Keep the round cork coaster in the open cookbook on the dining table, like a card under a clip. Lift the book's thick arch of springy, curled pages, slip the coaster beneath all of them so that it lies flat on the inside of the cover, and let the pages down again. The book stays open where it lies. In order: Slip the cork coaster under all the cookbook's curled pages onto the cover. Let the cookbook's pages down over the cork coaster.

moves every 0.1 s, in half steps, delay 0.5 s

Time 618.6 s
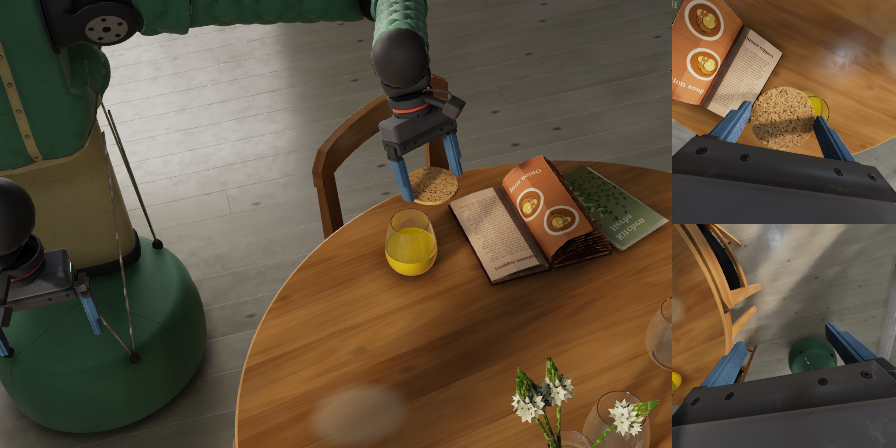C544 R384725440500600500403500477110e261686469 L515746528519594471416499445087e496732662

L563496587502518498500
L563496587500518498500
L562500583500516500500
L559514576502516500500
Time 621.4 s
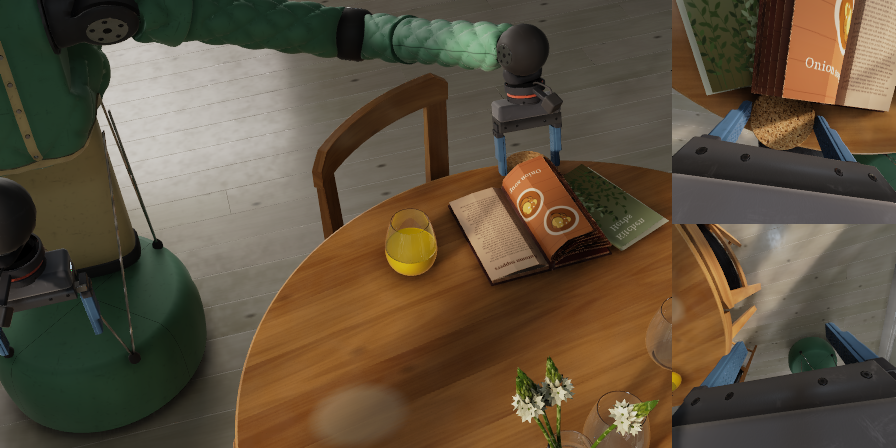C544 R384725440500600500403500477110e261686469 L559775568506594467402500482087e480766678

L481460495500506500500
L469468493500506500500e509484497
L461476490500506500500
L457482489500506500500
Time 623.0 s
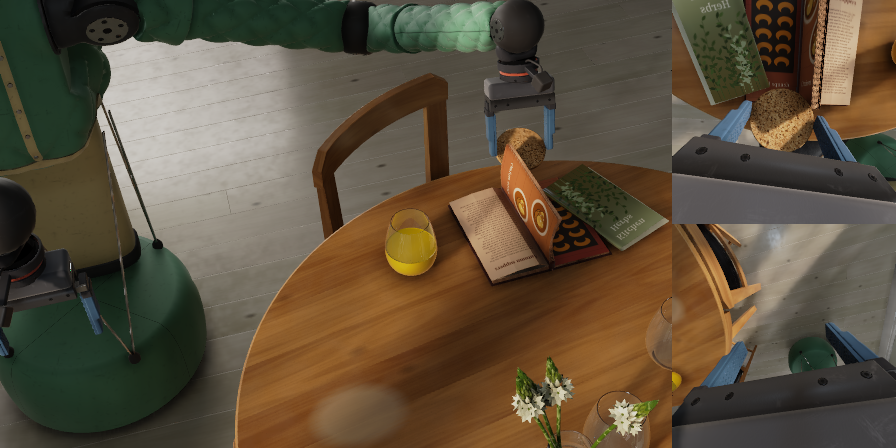C544 R384725440500600500403500477110e261686469 L554761563503594466400500491087e483760675

L545508487500536498500e534432465
L533502471500538498500
L522498461500536498500
L516498452500536498500
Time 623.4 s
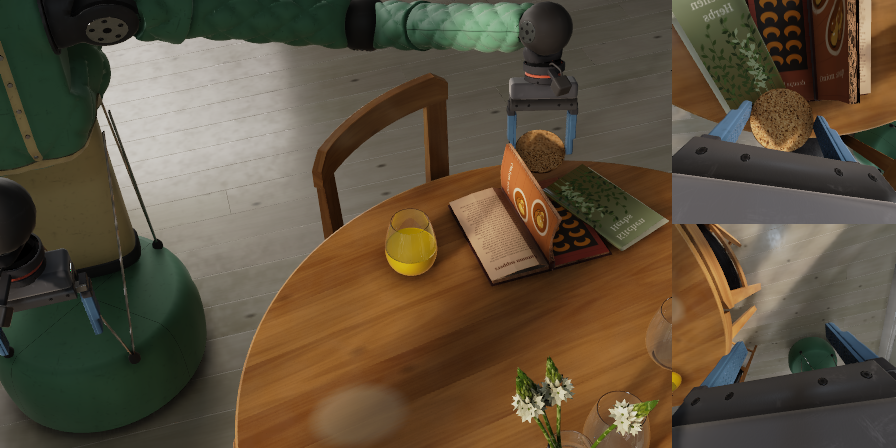C544 R384725440500600500403500477110e261686469 L564765566496594466401499510087e486757673

L512496451498536500500
R496496501 L506494464498528500500
L500494478498518500500e519396467
L497494483500516500500
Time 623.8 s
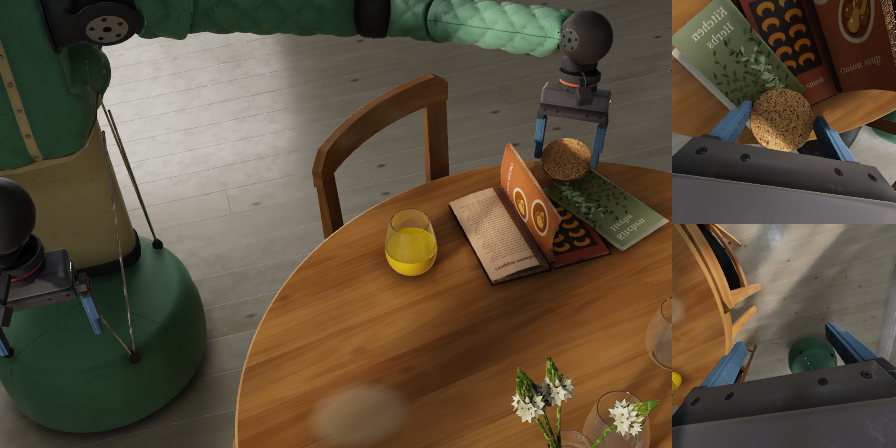C544 R384725440500600500403500477110e261686469 L574768561486594468407499538087e492745667

R497496504 L496492485500516500500
L499490484498514500500e508342436
L495492479498512498500
L492494476500514498500
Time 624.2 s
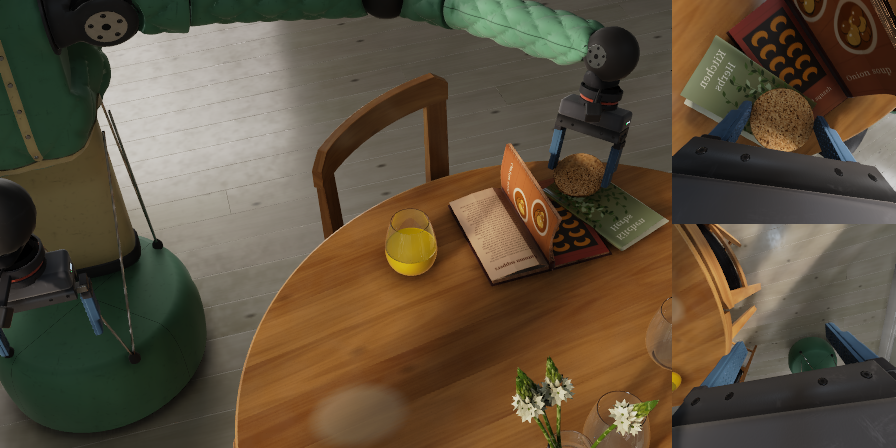C544 R384725440500600500403500477110e261686469 L577769552479594472419499558087e498727657

L491502478500514500500
L494500475500512500500
L494498475500514500500
L488496460500518500500
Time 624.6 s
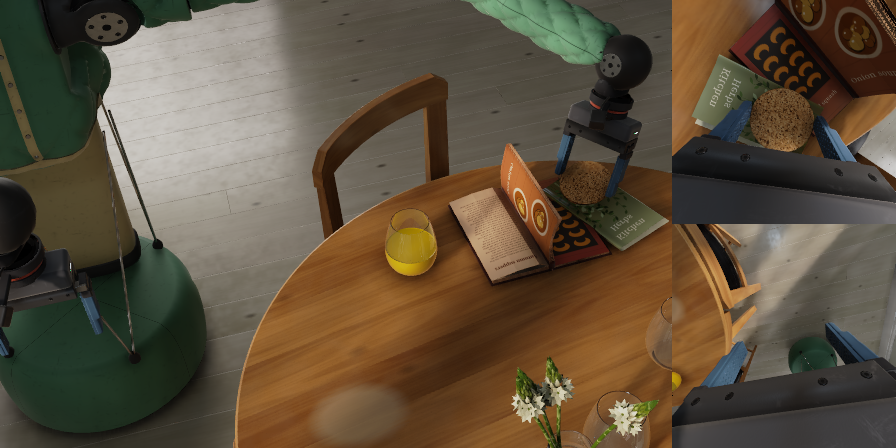C544 R384725440500600500403500477110e260686469 L579768547476594474426499567087e500702650

L481498444500522498500
L474502437500524498500
L460506449500518500500
R498496502 L449510462498512500500
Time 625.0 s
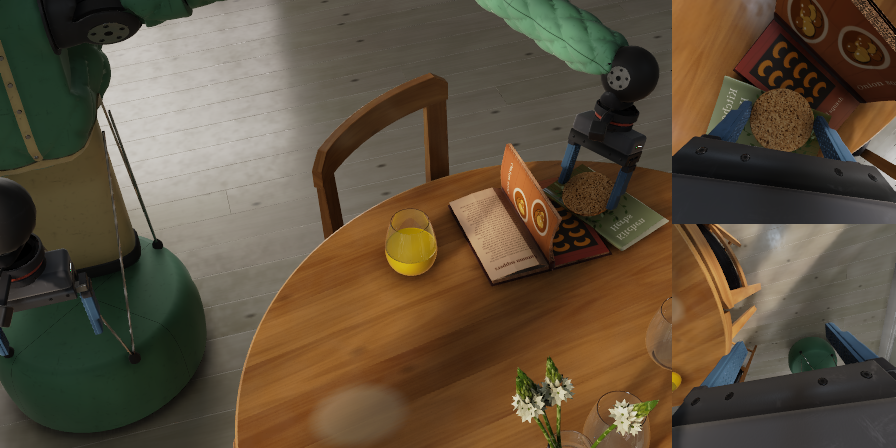C544 R384725440500600500403500477110e261686469 L578769540474594477433500574087e500690639

L460514482498506500500
L476518496
L488520500
L493518503500500500515
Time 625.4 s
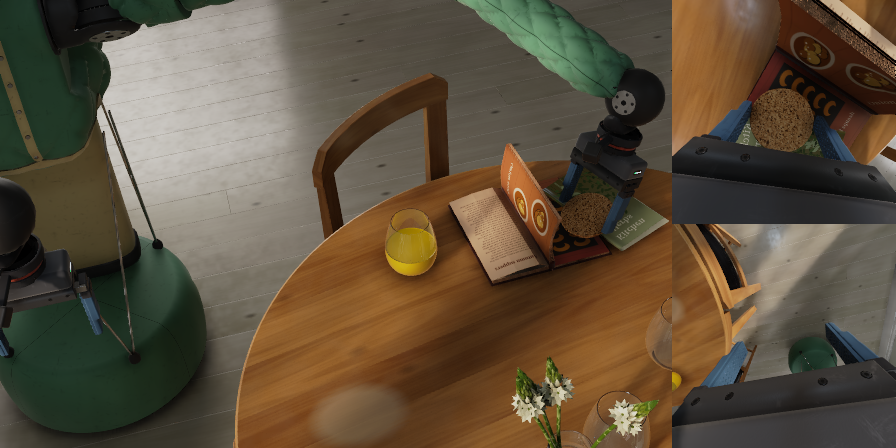C544 R384725440500600500403500477110e260686469 L575770528471594482446500584087e500686623

L495510503
hold
hold
hold
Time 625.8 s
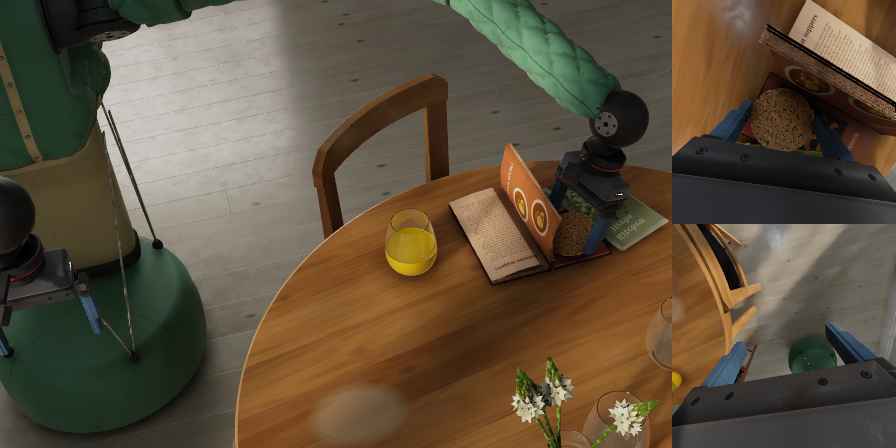C544 R383725440500600500403500477110e260686469 L568775523470594483449500586087e499686622

hold
L506472511
L515446521500502500500
L512422536e498482500
L506410550500504500500
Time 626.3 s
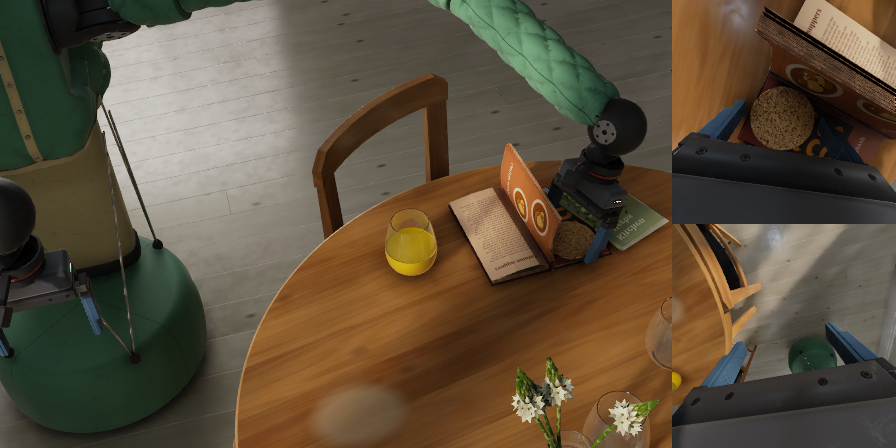C544 R383725440500600500403500477110e260686469 L567778523470594483450500586102e500687621

L503402557500506500500
L495408558500506500500
L465422539502510500500e503522543
L435442516502516500500e504540541
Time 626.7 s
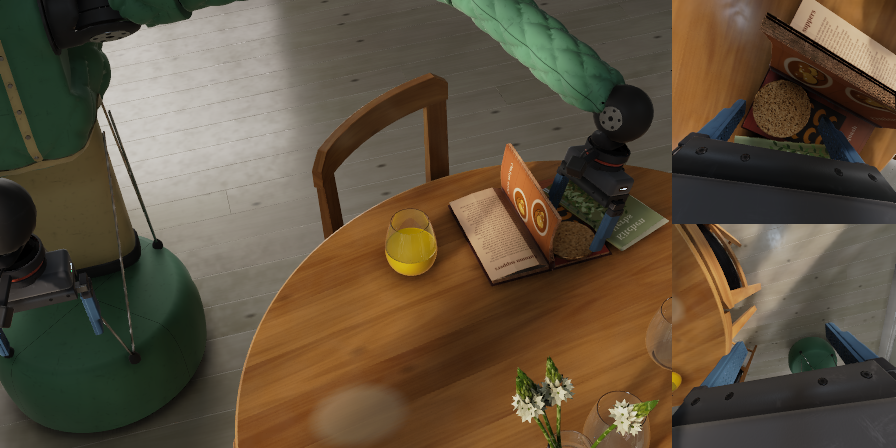C544 R384725440500600500403500477110e261686469 L570771526470594483450500587102e500686623

L412466494502518500500
R498498502 L402488480500518500500
L405508475500518502500
L426526482500516502500
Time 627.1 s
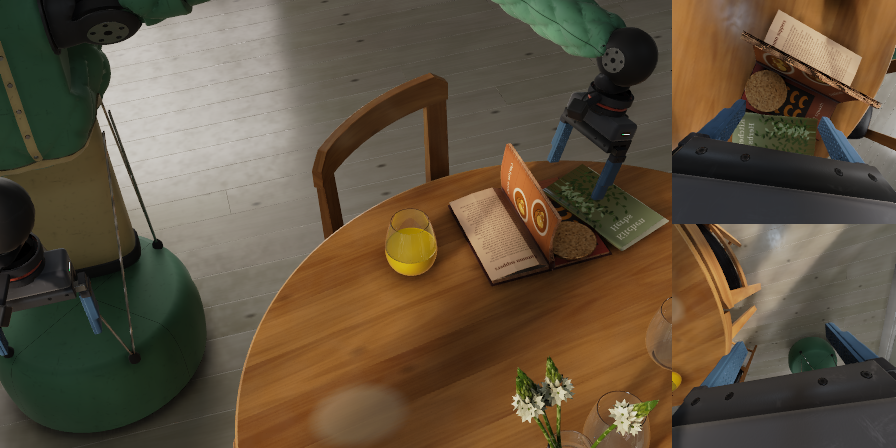C544 R383725440500600500403500477110e260686469 L570752536470594484454501589102e499684636

L465538492500512502500
L503542505500508502500
L534528514
R498496502 L552512518
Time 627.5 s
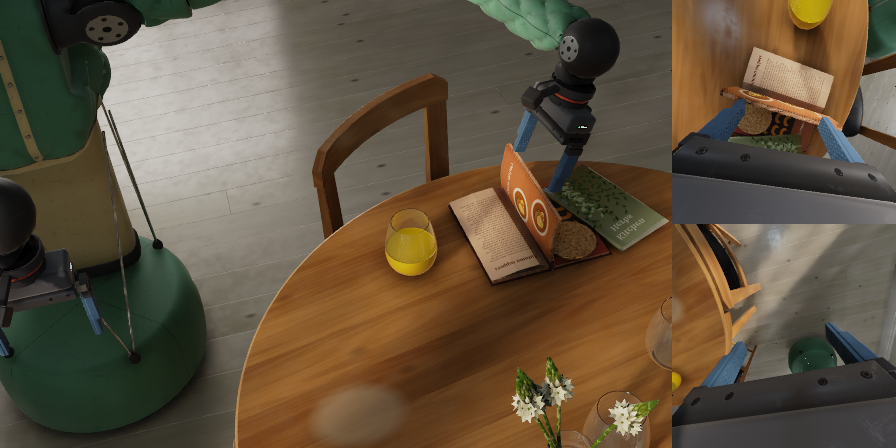C544 R384725440500600500403500477110e261686469 L552747533469594488466501594102e500694646

L556506519
L554510519
L549520520
L544528517
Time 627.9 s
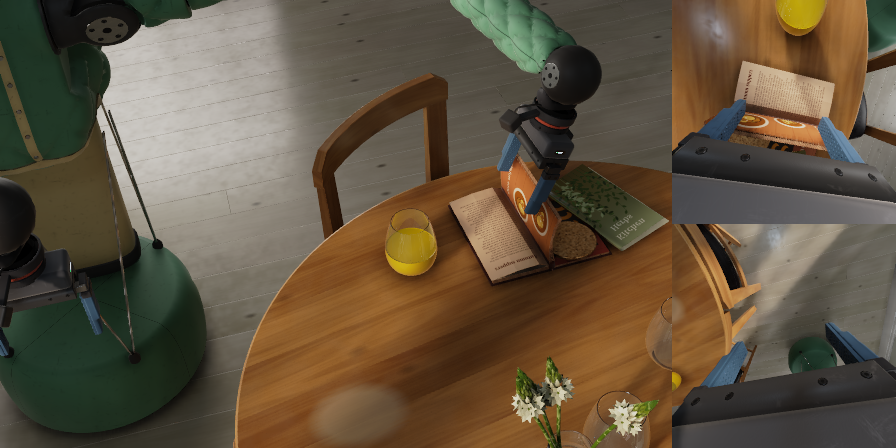C544 R384725440500600500403500477110e261686469 L548756531466594491474500597102e500695646

L536536514
L528538513
L518536511
L509532507
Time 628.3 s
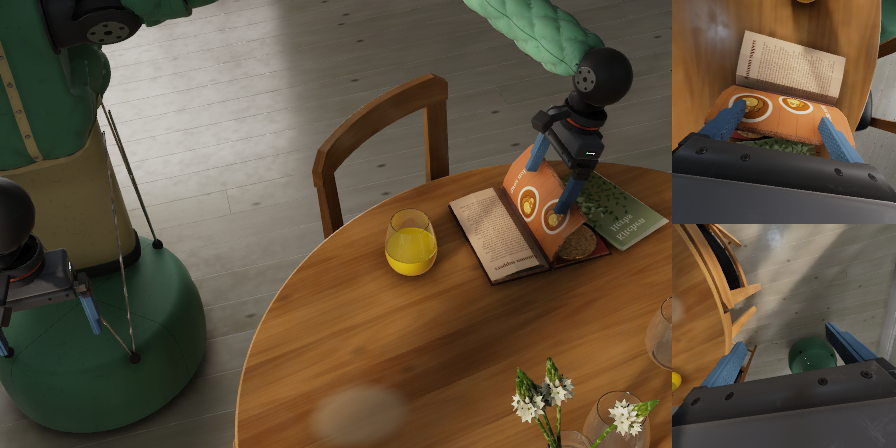C544 R383725440500600500403500477110e260686469 L560760534466594491474500597102e500690640

L503524507
L499514506
hold
L495496503
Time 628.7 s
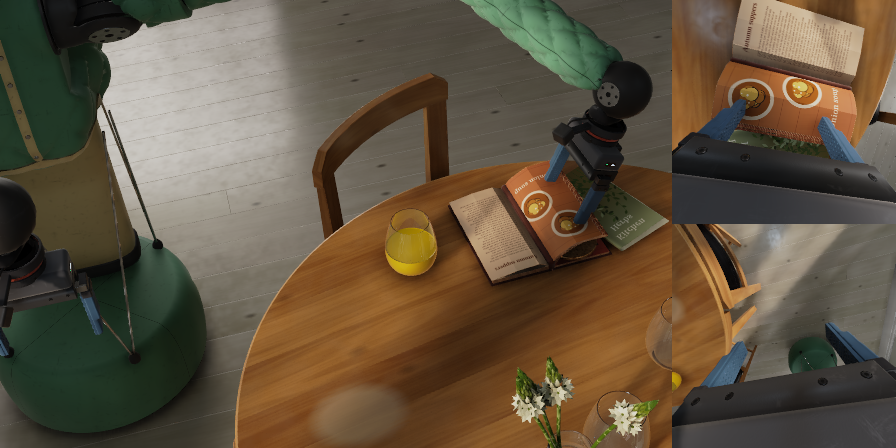C544 R384725440500600500403500477110e261686469 L568768537466594491474500597102e500689633

hold
hold
hold
hold
